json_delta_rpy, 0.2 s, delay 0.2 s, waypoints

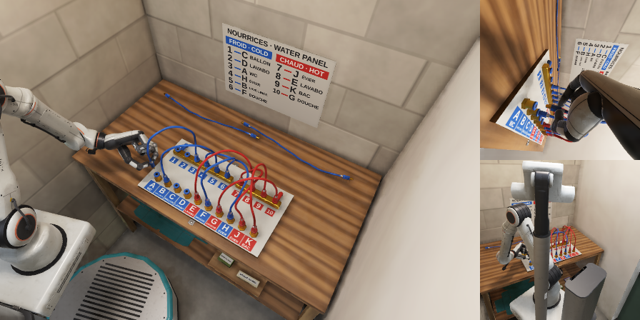R 483 -200 120, -33 -79 -51, 91 -41 5, 2, tips 24 49 155, 26 80 157, 9 64 89, -14 61 79, -31 60 72. Base. Camera -137 -713 1124, 58 14 -80, 24 -97 0

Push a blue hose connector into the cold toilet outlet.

{"arm": {"position": {"x": -5.0, "y": -8.3, "z": -2.8}, "rotation": {"roll": -2.0, "pitch": 1.6, "yaw": -1.5}, "grip": 0.00, "thumb": {"thumb_x": 4.1, "thumb_y": 24.7, "thumb_z": -13.6}, "index": {"index_x": 5.2, "index_y": -21.8, "index_z": -13.4}, "middle": {"middle_x": 0.0, "middle_y": 0.0, "middle_z": -0.1}, "ring": {"ring_x": -0.2, "ring_y": 0.4, "ring_z": -0.3}, "little": {"little_x": 0.6, "little_y": 0.0, "little_z": 0.0}}, "base": {"forward": 0.2, "left": -0.3, "turn_left": 0.0}}
